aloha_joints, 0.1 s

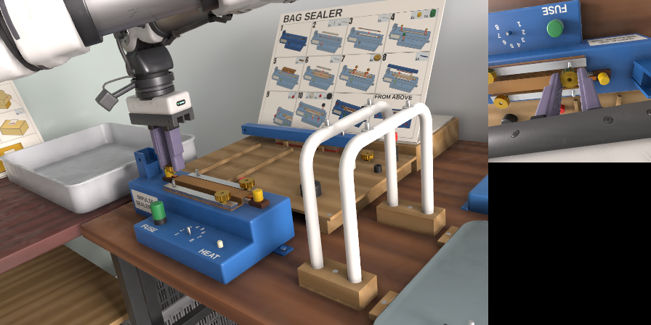R joints 48 97 -96 130 -88 81 -97, 594 105 88, 0 -1 -100, 2 100 -1, 23. Torso joints 661. Base. Camera 113 -474 328, 71 62 -33, 60 -78 -15
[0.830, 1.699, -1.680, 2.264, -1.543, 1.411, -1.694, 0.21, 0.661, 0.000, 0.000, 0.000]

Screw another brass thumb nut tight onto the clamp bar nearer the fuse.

[0.828, 1.687, -1.695, 2.270, -1.559, 1.400, -1.715, 0.00, 0.661, 0.000, 0.000, 0.000]
